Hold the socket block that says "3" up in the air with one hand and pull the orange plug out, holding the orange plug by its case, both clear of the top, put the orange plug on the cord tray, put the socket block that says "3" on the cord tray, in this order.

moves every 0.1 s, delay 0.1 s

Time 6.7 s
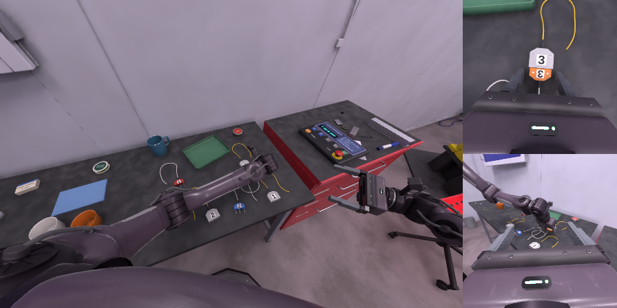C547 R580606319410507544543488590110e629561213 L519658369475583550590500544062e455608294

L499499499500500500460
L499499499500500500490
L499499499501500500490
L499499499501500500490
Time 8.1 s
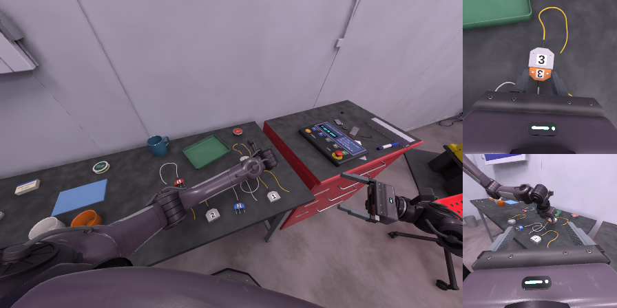C547 R589612313410507544543488590110e629559212 L519649369479583552593499538044e452608294

R511526505 L499474500500518500500
R490518524 L499476500500517500500
R486508521 L499485500500510500500
R493502508 L498495500500503500500
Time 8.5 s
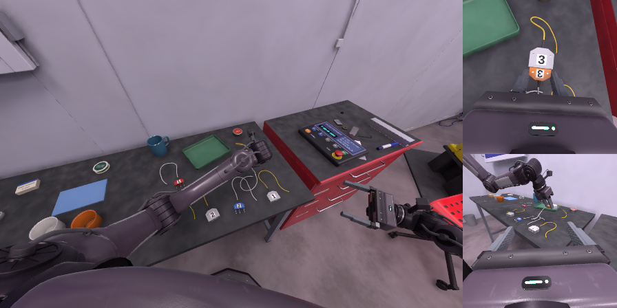C547 R594624315410506544543488590110e628569217 L519638369494583556599500512044e447611291

Le503497504
hold
Le506495506
Le507494507
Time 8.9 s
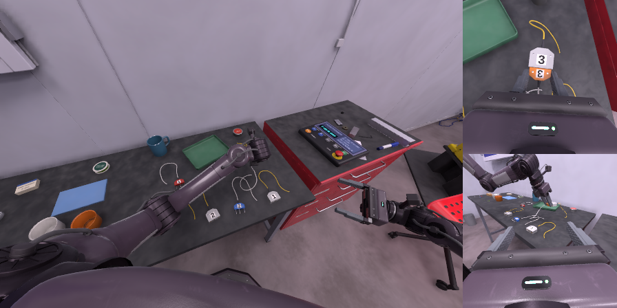C547 R593624317410507544543488590110e628571219 L519636369495583556600500509044e447611291

Le507493508
Le507493508
Le507492509
Le507490510
